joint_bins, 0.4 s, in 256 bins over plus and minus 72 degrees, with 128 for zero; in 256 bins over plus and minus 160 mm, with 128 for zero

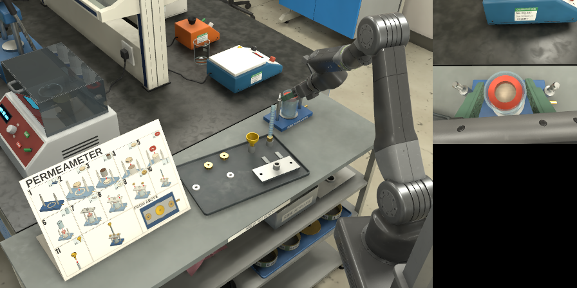R joints -13 44 79 52 24 111, 689 181 111, 54 45 -71, 64 -77 0, 59. Torso joints 478. Base. Camera -779 572 1140, 76 -6 -65, -7 -100 1

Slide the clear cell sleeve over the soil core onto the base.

128 128 128 128 128 128 161 128 128 128 128
